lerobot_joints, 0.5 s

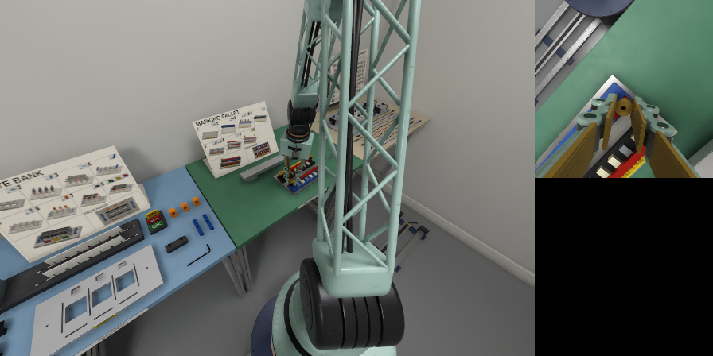R joints 34 30 134 -1 16 21, 477 -298 75, 0 0 -100, 81 59 0, 23. Torso joints 146. Camera 45 163 717, 56 -41 -71, -59 -81 0
{"j1.pos": 33.6, "j2.pos": 30.1, "j3.pos": 133.9, "j4.pos": -0.5, "j5.pos": 16.0, "j6.pos": 20.8, "grip.pos": 13, "t1.pos": 145.6}

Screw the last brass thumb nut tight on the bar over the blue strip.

{"j1.pos": 33.7, "j2.pos": 30.1, "j3.pos": 133.9, "j4.pos": -0.1, "j5.pos": 16.0, "j6.pos": 20.3, "grip.pos": 22, "t1.pos": 145.6}
